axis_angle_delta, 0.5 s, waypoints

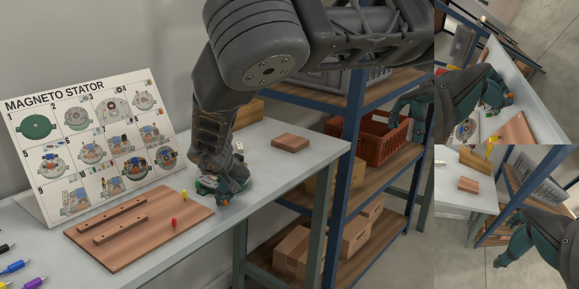R 384 -30 109, 0 0 -100, 100 0 0, 86, tips 15 -4 125, 24 97 125, 6 98 125, -10 40 66. L 324 490 16, 32 19 -93, -50 87 0, 2, tips 15 -34 124, 16 -58 125, 6 -44 71, -10 -40 63. Base. Camera -473 733 529, 88 -25 -41, -27 -96 1

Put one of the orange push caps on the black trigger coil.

right gripper: 8.6; thumb: 0.0 0.0 0.0; index: 0.1 0.0 0.0; middle: 0.0 0.0 0.0; ring: 0.0 0.0 0.0
left position: 2.7 -1.1 6.3; gripper: 0.0; thumb: 0.0 -0.3 0.0; index: 0.0 0.3 -0.1; middle: 0.0 0.0 0.0; ring: 0.0 0.0 0.0
base: 0.0 0.0 0.0
